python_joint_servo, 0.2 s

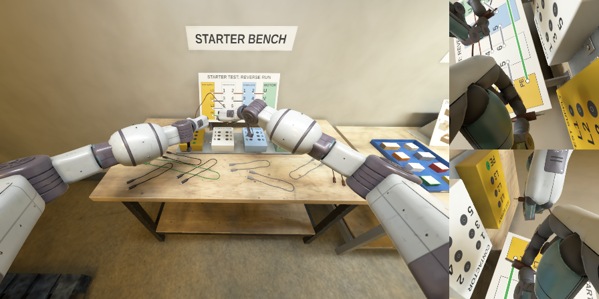R joints 81 32 -65 87 50 -34 -45, 923 -18 171, 81 -4 -59, 11 99 8, 0, tips 25 45 133, 28 70 135, 9 56 78. L joints 85 41 -81 93 -2 -42 10, 932 171 143, 80 45 -39, -51 86 -7, 0, tips 24 -45 132, 27 -71 135, 8 -56 79. Torso joints 507. Base. Head 0 43. Camera 180 1 622, 73 0 -68, 0 -100 0
right.servo_j([1.418, 0.556, -1.139, 1.519, 0.868, -0.585, -0.777])
right.gripper.move(0.000)
right.move_thumb(0.025, 0.045, 0.133)
right.move_index(0.028, 0.070, 0.135)
right.move_middle(0.009, 0.056, 0.078)
left.servo_j([1.483, 0.711, -1.416, 1.615, -0.034, -0.734, 0.167])
left.gripper.move(0.000)
left.move_thumb(0.024, -0.045, 0.132)
left.move_index(0.027, -0.071, 0.135)
left.move_middle(0.008, -0.056, 0.079)
torso.move(0.507)
base.move(0.000, 0.000, 0.000)
head.move(-0.002, 0.750)

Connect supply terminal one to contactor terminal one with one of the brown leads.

right.servo_j([1.402, 0.531, -1.146, 1.494, 0.824, -0.539, -0.797])
right.gripper.move(0.001)
right.move_thumb(0.028, 0.057, 0.127)
right.move_index(0.030, 0.059, 0.129)
left.servo_j([1.474, 0.688, -1.409, 1.559, -0.049, -0.698, 0.169])
left.move_thumb(0.026, -0.056, 0.127)
left.move_index(0.029, -0.060, 0.130)
left.move_middle(0.008, -0.055, 0.079)
head.move(0.000, 0.750)
